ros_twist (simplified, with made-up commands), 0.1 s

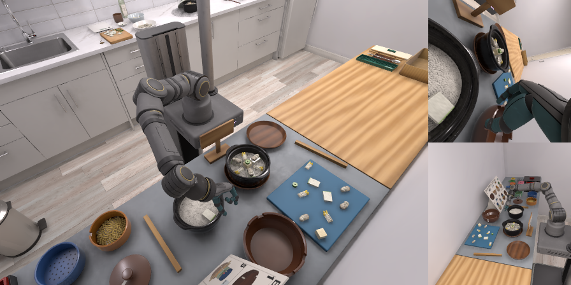R 514 -199 110, 45 4 -89, -9 100 -1, 22, tips 12 15 105, 13 63 105, 5 37 62. Base. Camera 748 -409 727, -56 40 -72, 62 79 -5

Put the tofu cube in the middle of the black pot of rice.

twist: {linear: {x: 0.175, y: 0.154, z: -0.014}, angular: {x: -0.06, y: -0.16, z: -0.38}}
gripper: {position: 0.023}
thumb: {thumb_x: 0.000, thumb_y: 0.000, thumb_z: 0.000}
index: {index_x: 0.000, index_y: 0.000, index_z: 0.000}
middle: {middle_x: 0.000, middle_y: 0.000, middle_z: 0.000}
cmd_vel: {linear: {x: 0.000, y: 0.000}, angular: {z: 0.00}}
